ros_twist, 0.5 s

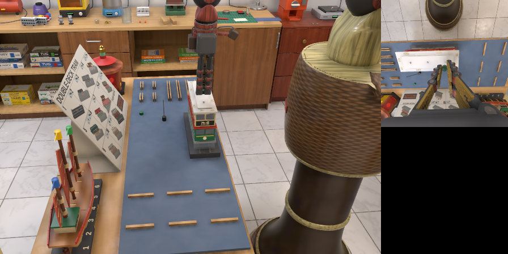R 476 127 232, 1 0 -100, -28 96 -1, 14. Base. Camera 362 1057 711, 13 -82 -56, -99 -17 1

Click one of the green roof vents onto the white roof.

twist: {linear: {x: -0.007, y: -0.001, z: -0.009}, angular: {x: 0.00, y: 0.01, z: -0.02}}
gripper: {position: 0.000}
cmd_vel: {linear: {x: 0.000, y: 0.000}, angular: {z: 0.000}}
